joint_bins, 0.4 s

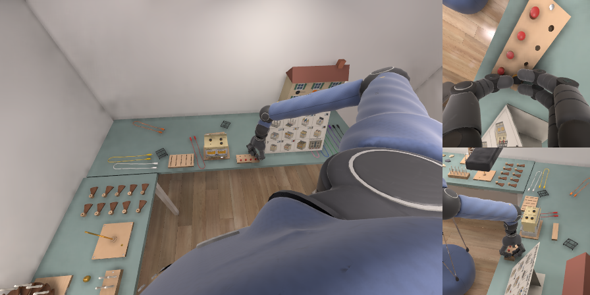R joints 69 70 -108 101 -53 -14 115, 557 -555 22, 0 0 -100, 100 5 0, 6, tips 0 -17 159, 15 11 160, -15 14 161. Torso joints 927. Base. Camera 121 -47 934, 53 -29 -79, -49 -87 0

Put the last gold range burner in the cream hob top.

128 129 128 129 127 128 128 0 128 128 128 128 128 128 128 128 128 128 128 128 128
